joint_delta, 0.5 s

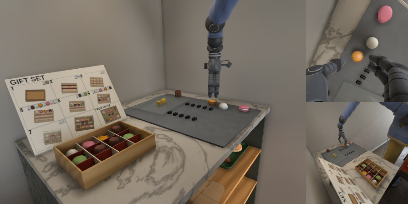R joints 41 134 -117 87 -23 34 -5, -204 -1019 945, 0 -1 -100, 47 88 0, 64, tips 0 -44 177, 15 43 178, -15 43 178. Torso joints 728. Base. Camera 308 -107 1225, -18 -94 -30, -98 21 -6

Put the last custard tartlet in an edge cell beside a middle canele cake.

R541478472487497478542486t500510499i500492500m500491499 B500500500
